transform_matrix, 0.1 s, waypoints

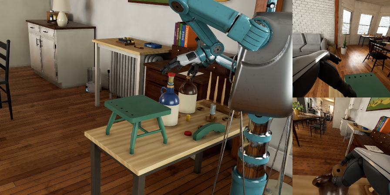R 567 -418 252, 30 37 -88, 77 -64 0, 24, tips 15 18 124, 15 70 125, 6 45 63. L 397 197 439, 71 -9 -70, -18 -98 -6, 96, tips 15 12 123, 21 -106 124, 4 -106 125. Base. Camera -229 1414 763, 50 -80 -33, -84 -54 5
right matrix: 0.562 0.770 0.304 0.567 0.677 -0.638 0.366 -0.418 0.476 0.000 -0.879 0.252; gripper: 0.024; thumb: 0.015 0.018 0.124; index: 0.015 0.070 0.125; middle: 0.006 0.045 0.063
left matrix: 0.681 -0.181 0.710 0.397 -0.169 -0.982 -0.088 0.197 0.713 -0.060 -0.699 0.439; gripper: 0.096; thumb: 0.015 0.012 0.123; index: 0.021 -0.106 0.124; middle: 0.004 -0.106 0.125
base: 0.000 0.000 0.000

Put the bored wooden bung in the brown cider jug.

right matrix: 0.562 0.770 0.302 0.566 0.677 -0.638 0.366 -0.417 0.475 -0.001 -0.880 0.257; gripper: 0.026; thumb: 0.015 0.017 0.124; index: 0.015 0.072 0.125
base: 0.000 -0.001 0.000
